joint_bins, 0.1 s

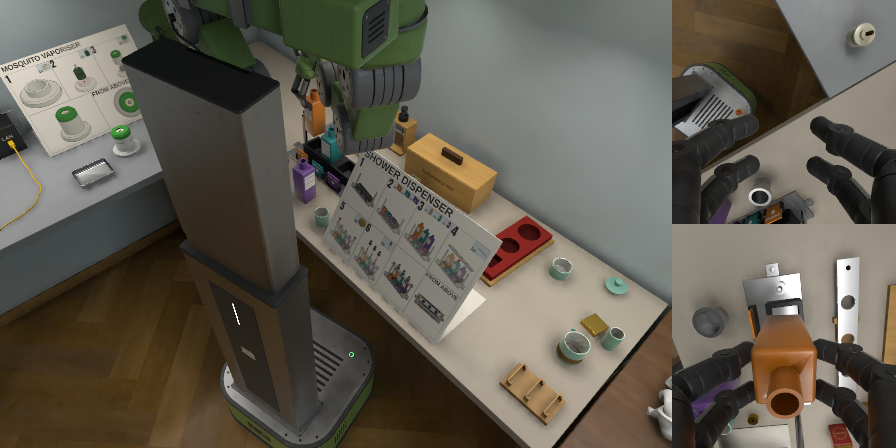R joints -49 22 53 23 137 123 -153, 434 212 216, -1 -1 -100, 94 -35 0, 41, tips 18 -28 146, 18 29 146, -18 29 146, -18 -28 146. L joints 72 -45 82 80 111 158 -99, 175 484 243, 0 0 -100, 75 67 0, 39, tips 18 28 147, 18 -28 147, -18 -28 147, -18 27 147. Torso joints 838. Base. Camera -528 -538 1039, 54 38 -75, 57 -82 -1

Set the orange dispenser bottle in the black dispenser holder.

128 129 122 129 132 120 128 53 128 128 128 128 128 128 128 128 128 128 128 128 128 128 128 128 128 128 128 81 128 128 128 128 128 128 128 128 128 128 128 128 128 128 128 128
